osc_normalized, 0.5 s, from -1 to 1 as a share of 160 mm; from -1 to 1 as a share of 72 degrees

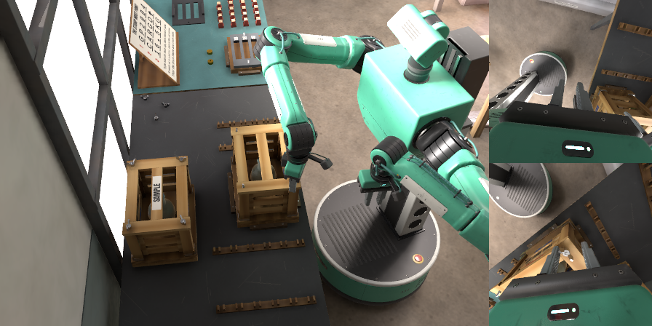R 515 119 214, 0 0 -100, 65 76 0, 44. L 354 299 270, 1 0 -100, 96 -26 1, 24. Base. Camera 980 956 1472, -21 -60 -77, -93 36 -2

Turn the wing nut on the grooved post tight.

[0.092, 0.169, 0.000, 0.000, 0.000, 0.000, 0.20, -0.001, 0.002, 0.000, 0.000, 0.000, 0.000, 0.57, 0.000, 0.000, 0.000]
